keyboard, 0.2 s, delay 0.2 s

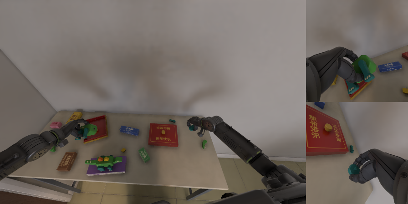R 261 652 424, 7 99 9, -55 -3 84, 26, tips 13 18 104, 20 58 106, 6 57 105, -8 34 48, -18 35 43. L -344 503 313, 36 88 30, 9 29 -95, 43, tips 13 -13 105, 19 -69 106, 5 -69 106, -7 -26 66, -16 -28 65. Base. Camera 745, 0 70 72, 100 0 0

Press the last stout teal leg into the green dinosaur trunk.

R> a29 f3 s41 k1 q13 l1 x15 L> x15
